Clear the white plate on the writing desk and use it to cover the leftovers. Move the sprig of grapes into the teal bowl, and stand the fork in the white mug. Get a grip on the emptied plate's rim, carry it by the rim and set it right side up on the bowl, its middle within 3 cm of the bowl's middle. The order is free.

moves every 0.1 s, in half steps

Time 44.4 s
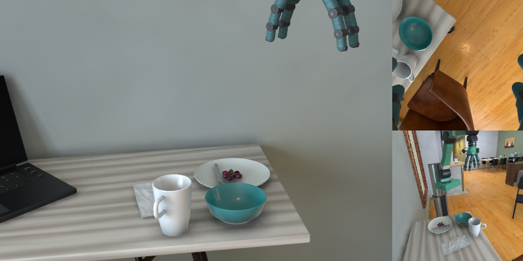C521 R551546477500600500570500428126t518426647i518574647m482574647r482426647e619484510

Rt500501500i500499500m500499500r500501500
R495512513498508500500t500512500i500488500m500488500r500512500
R485528534496522499500
R472548558491538498500t500510499i500490499m500490499r500510499
R463562574489550496500t500506499i500490499m500490499r500510499
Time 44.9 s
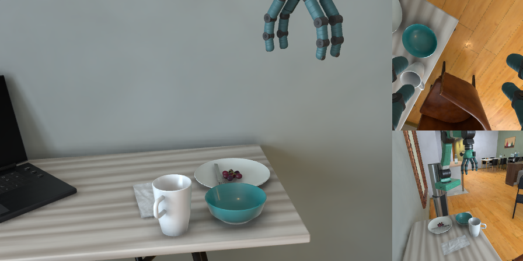C521 R548553485501600496555496417105t518440647i518560647m482560647r482440647e618484513

R461570581489556496500t500505500i500489500m500489500r500511500
R460572585488558494500t500506500i500488500m500488500r500512500
R460574585488560494500t500507500i500488500m500488500r500512500
R460574585488558492500t500508500i500488500m500488500r500512500
R460574585490558490500t500508500i500488500m500488500r500512500
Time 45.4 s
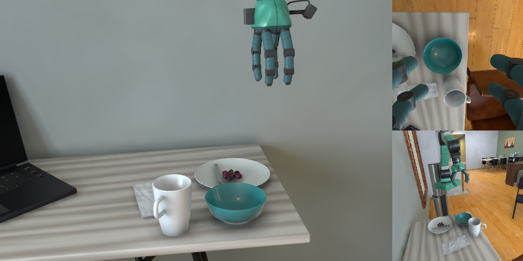C521 R538571506502599485507485401076t518450646i518542647m482542647r482458647e610487523

R460572585490556490500t500508500i500488500m500488500r500512500
R460572585489556488500t500509500i500488500m500488500r500512500
R460572585489556488500t500509500i500488500m500488500r500512500
R460572585489558486500t500512500i500488500m500488500r500512500
R460574585491558486500t500512500i500488500m500488500r500512500
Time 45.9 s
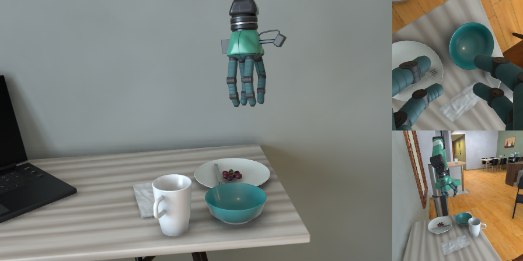C521 R528589527503596474456477413042t518466647i518524647m482524647r482476647e596497535

R460574585490556484500t500512500i500495500m500495500r500505500
R459574583490554484500t500512500i500495500m500495500r500505500
R460574585490554482500t500511500i500497500m500497500
R460572585489554480500t500507498i500486496m500486496r500514496
R462574585489554478500t500504500i500499500m500499500r500501500
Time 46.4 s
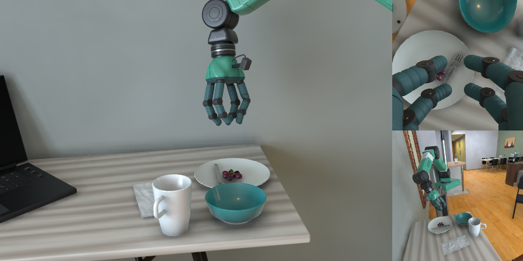C521 R517608548503593463418482446014t518482646i518512645m482512645r482488645e582514551

R461576583491554477500t500509497i500487495m500487495r500513495
R467578571491552477500t500518493i500478489m500478489r500522489
R473580553491550477500t500498501i500505502m500505502r500495502
R485576532492542481500i500513505m500511504r500489504
R491568516495534485500
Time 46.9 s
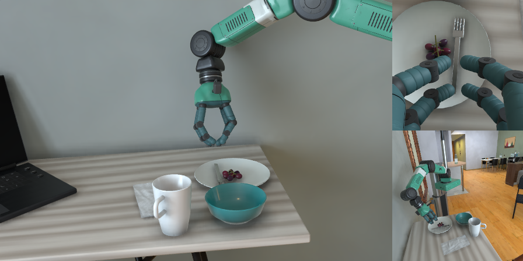C521 R511627562504589454401497485013t518484646i518513646m482514646r482486646e573539564

R497546507497522488500
R500522502499510494500
hold
hold
hold
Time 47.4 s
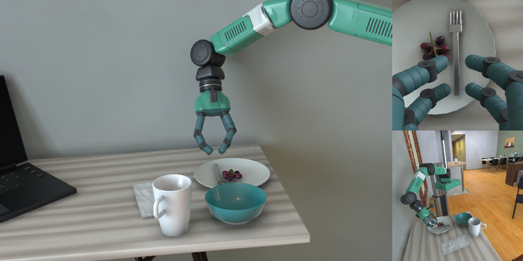C521 R511632562504588453400500492017t518483646i518516646m482516646r482484646e572544566

R501516494
R504530489
R504534489
R501524496
R502520498
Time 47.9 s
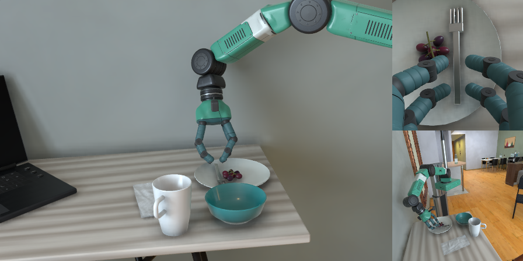C521 R511638561504588453400500492017t518483646i518516646m482516646r482484646e571546565

R500518500
R500518500
R500516500
R500510500
hold
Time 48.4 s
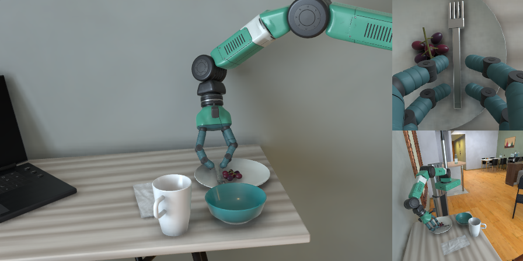C521 R512641560504588453400500492017t518483646i518516646m482516646r482484646e570549565

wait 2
R500502500t500505500i500495500m500495500r500505500
R500504500
R500506500t500505500i500495500m500495500r500505500
R500504500t500505500i500495500m500495500r500505500
Rt500505500i500495500m500495500r500501500
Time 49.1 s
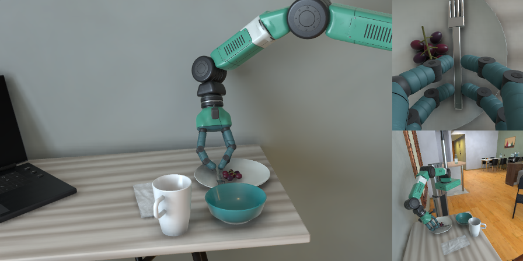C521 R511642561504588453400500492005t518489646i518511647m482512647r482488647e570549565

R500502500t500505500i500495500m500500499r500500499
Rt500505500i500495500m500501499r500500499
Rt500502499i500496498m500494498r500507498
Rt500504497i500492495m500488496r500512496
R500492498507500503500t500501498i500496497m500493498r500507498
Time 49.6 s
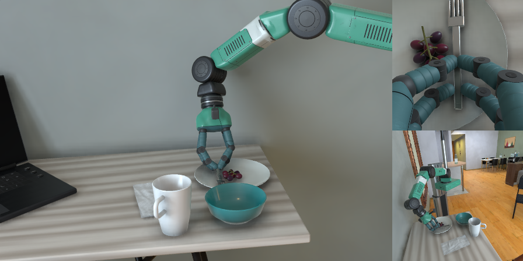C521 R512642560504588453400500492000t518494646i518506646m482510647r482489647e570549565

R501476494519500504500
R503460485533500503500
R501450477542500503500i500497499
R502448473548500503500
R503448467550500503500
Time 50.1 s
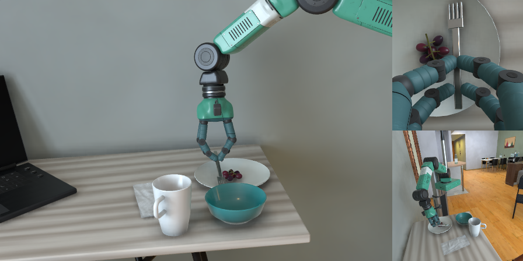C521 R512633558501598480400500492000t518493646i518506646m482510647r482488647e573531554

R505450460552500503500
R504456454552500503500
R502452456546500504500
R501442461538500504500
R502436473527500502500
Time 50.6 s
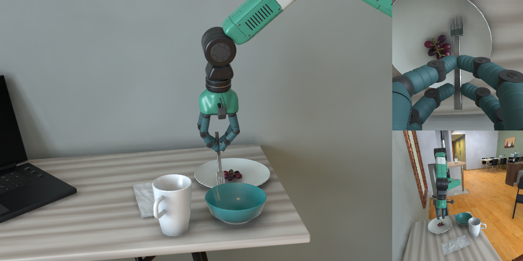C521 R512620548498598520400500492000t518493646i518506646m482510647r482488647e577518533

R501442487
R502460498
R500482502
R500494500500500500500
R500500500
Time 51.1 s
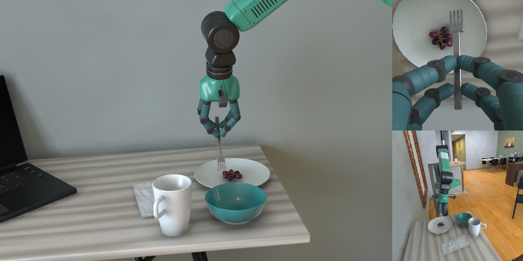C521 R513612547498597526400500492000t518493646i518506646m482510647r482488647e580514530

hold
hold
hold
hold
R490484484500492502500
